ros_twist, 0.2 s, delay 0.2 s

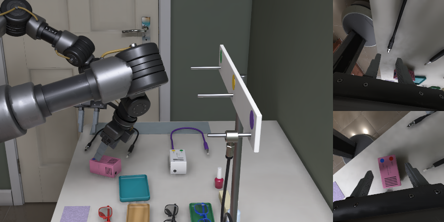R 490 -133 77, -21 45 -87, 92 40 -1, 76. L 541 51 68, -35 -30 -88, 65 -76 0, 36. Camera -210 -1195 730, 61 69 -38, 75 -66 0

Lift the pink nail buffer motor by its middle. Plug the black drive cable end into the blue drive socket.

right_twist: {linear: {x: -0.001, y: 0.001, z: -0.091}, angular: {x: 0.04, y: 0.00, z: 0.00}}
right_gripper: {position: 0.076}
left_twist: {linear: {x: -0.005, y: -0.006, z: -0.101}, angular: {x: 0.00, y: 0.00, z: 0.00}}
left_gripper: {position: 0.036}
